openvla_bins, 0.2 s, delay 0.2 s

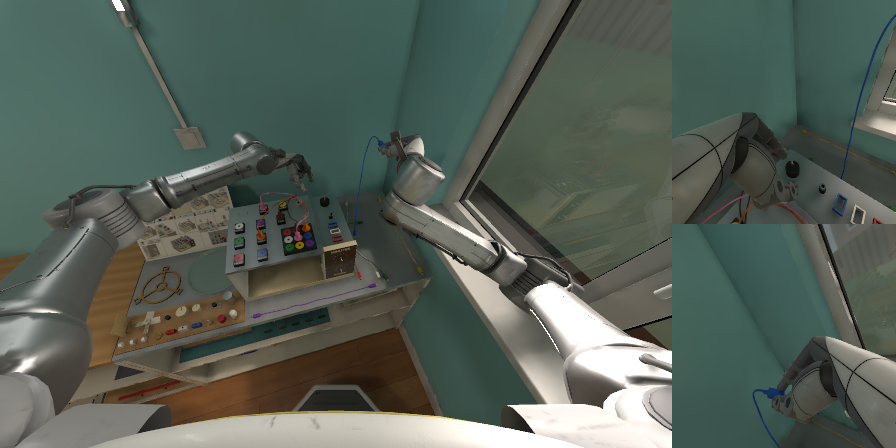R 141 -217 629, -50 -30 82, 80 -52 30, 1, tips 16 37 134, 17 61 135, 7 48 68, -11 47 60. L -99 -142 785, 45 69 57, -32 72 -62, 22, tips 14 -24 134, 16 -77 135, 7 -47 80, -11 -43 71. Base. Head 0 49. Camera 1636, 0 -66 -75

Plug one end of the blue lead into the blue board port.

120 109 96 131 124 123 0 128 128 128 128 128 128 128 128 128 128 128 128 144 132 132 128 133 133 53 128 128 128 128 128 128 128 128 128 128 128 128 128 128 128 128 128
